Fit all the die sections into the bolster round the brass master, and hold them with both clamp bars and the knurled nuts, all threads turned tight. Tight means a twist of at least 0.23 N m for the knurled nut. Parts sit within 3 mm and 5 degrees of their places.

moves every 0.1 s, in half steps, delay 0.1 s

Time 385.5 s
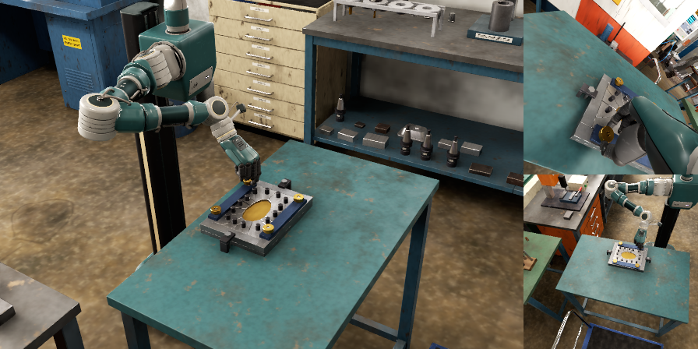C533 R482739615501600501567500426011t515529624i515565625m506543573r490540565l479539558e397673586

R499498504499620502500i502484495m500500497r500500497l501501497
R499498504499624502500m500500497r500500497e642488508
R501500504499624502500m500500497l501501498e627462518
R501500504499624502500t503517495m500500497r500500497l500500498e613438530
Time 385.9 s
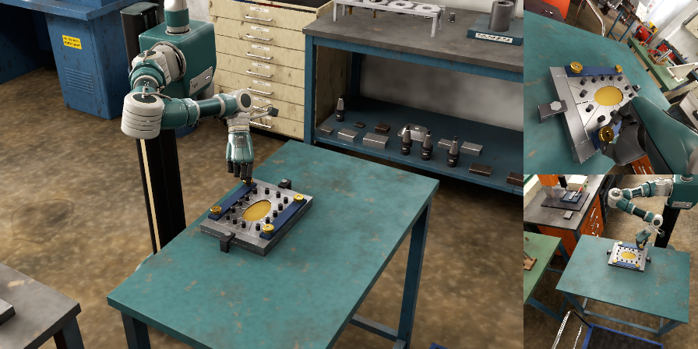C533 R482739615502600500488501401010t514528624i515564625m507543569r490540561l479540555e425669586

R501498504499624502500
R501498504501626503500m500500497r500501497l500500498
R501498503501624503500
R501498503502624501500m500500497r500501498l500501498
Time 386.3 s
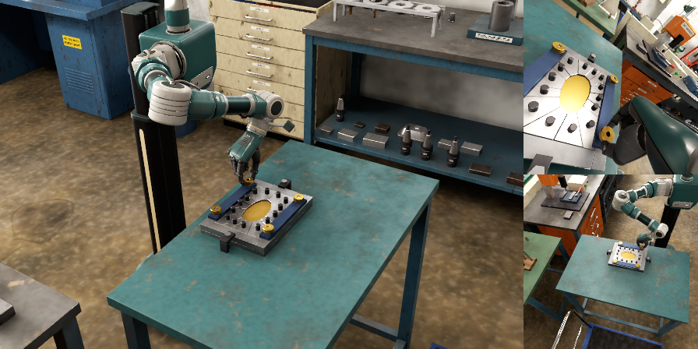C533 R482739615502600499423501437010t514529624i515564625m507543566r490541558l479540553e436665590

R501498503502624501500e489516494
R499498502502626501500
R501498503502626501500t504516495m500501499r500501499l500501499
R501498503501626498500e446512485
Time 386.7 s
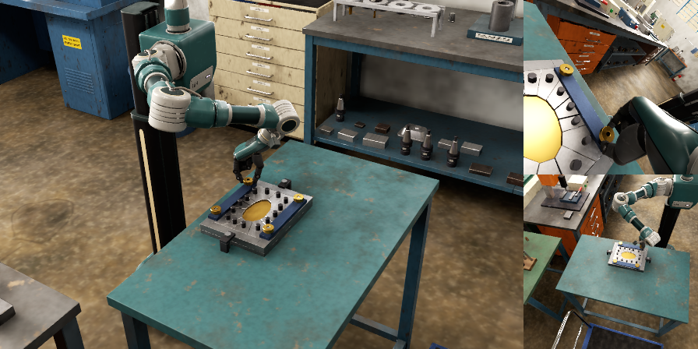C533 R482739615500600498404500529010t514529624i515564625m507544563r490541557l478541551e433670588

R499498502501626498500
R500498500503626499500r499501499
R500498500503624499500
R500498500501624498500e390506492
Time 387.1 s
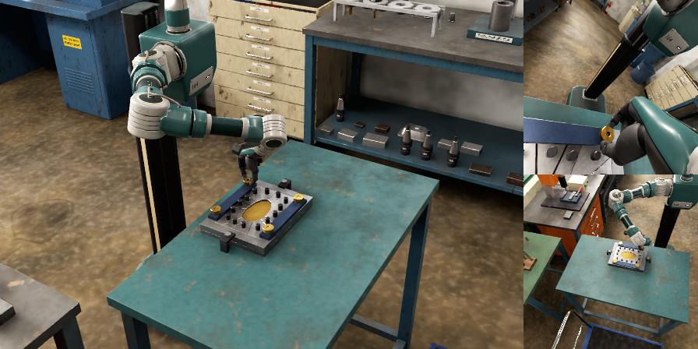C533 R482739615499600498461501592011t514529624i515564625m507544563r490542556l478542551e417672585

R500498500501626498500
R500498500501626496500
R498498499501622496500
R497498501501616498500
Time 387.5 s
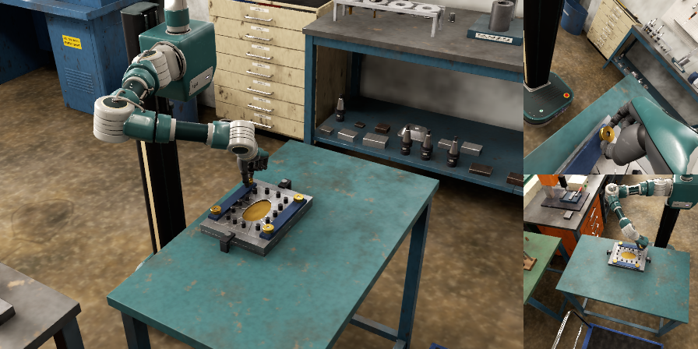C533 R482739615499600499535501594010t514529624i515565625m507544563r490543555l478542550e401673585

R499498502501604498500
R499498502501594498500
R499498502501576496500
R499496504501542496500
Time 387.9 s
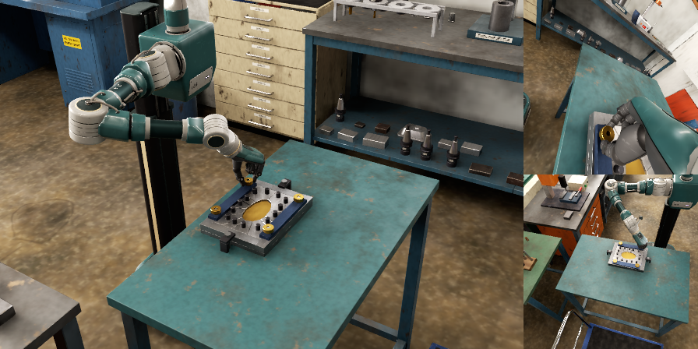C533 R482739615499600500587501549010t515529624i515565625m507544563r490543555l478542550e384675589

R499496504499514497500
hold
hold
R499496502501488498500t502509498i502490498
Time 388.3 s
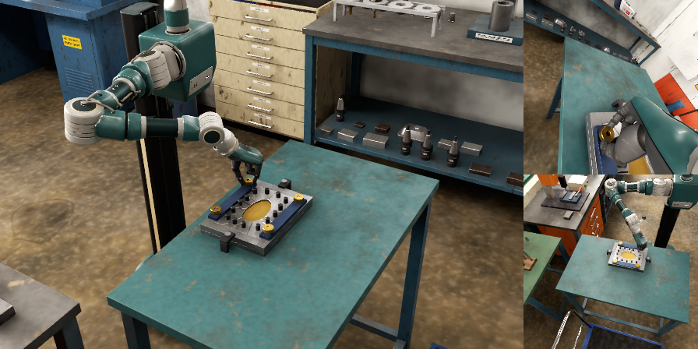C533 R482739615500600500592500538010t515529624i515565625m507544563r490543555l478542550e380676590

R499496502500474500500t500502500i500498500
R501496504500448500500t500499500i500501500
R501496504500424500500t499498500e547486487
R501496503500406500500t499498500i500501500
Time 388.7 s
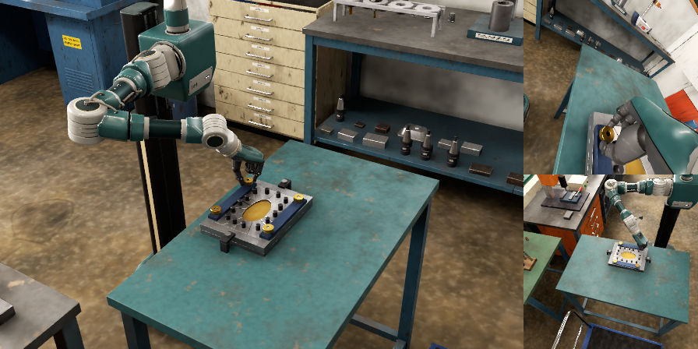C533 R482739615500600500579500561013t515528624i515567626m507544563r490543555l478542550e383676589

R501496503500392500500t499498500i500502500
R501498504500382500500t499497499i500503499e603486484
R501498504501376498500m500500501r500500501
R499498504500376500500t500498500m500499505r500497503l500499501
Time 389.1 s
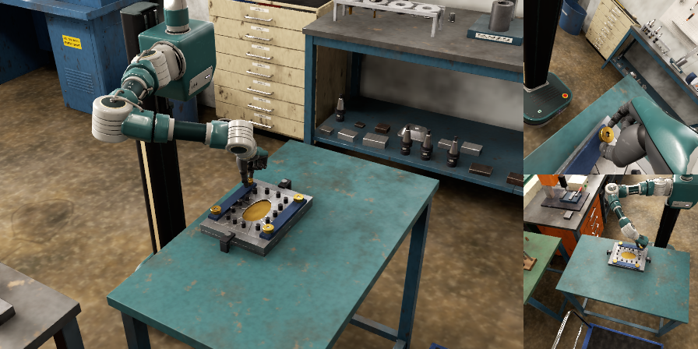C533 R482738615501600499504501600018t514524623i515570625m507544563r490542556l478542551e406672585

R497500503499376502500m500498507r500498506l501498505e613486504
R499498504497376501500i500500501m500499507r500499504l501497505
R499498502498376499500m500500506r500500506l501499506
R497500501498376499500m500501504
